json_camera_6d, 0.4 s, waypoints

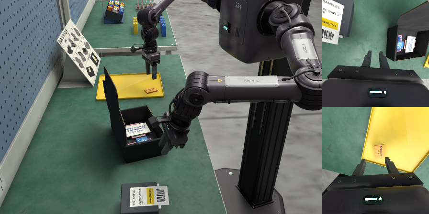R -48 -163 1622, 2 87 50, -46 -43 78, 58. L 9 133 1066, -32 66 68, -25 -75 61, 22. Base. Camera 806, -1 -86 -52
{"right": {"position": [-0.048, -0.163, 1.622], "rotation": [-0.887, 0.245, -0.391, -0.461, -0.432, 0.775], "gripper": 0.058}, "left": {"position": [0.009, 0.133, 1.066], "rotation": [-0.912, -0.026, -0.408, -0.251, -0.753, 0.608], "gripper": 0.022}, "base": [0.000, 0.000, 0.000]}

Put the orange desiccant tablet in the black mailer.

{"right": {"position": [-0.048, -0.165, 1.641], "rotation": [-0.881, 0.255, -0.399, -0.474, -0.452, 0.756], "gripper": 0.058}, "left": {"position": [0.009, 0.133, 1.065], "rotation": [-0.912, -0.025, -0.409, -0.254, -0.751, 0.610], "gripper": 0.022}, "base": [0.000, 0.000, 0.000]}
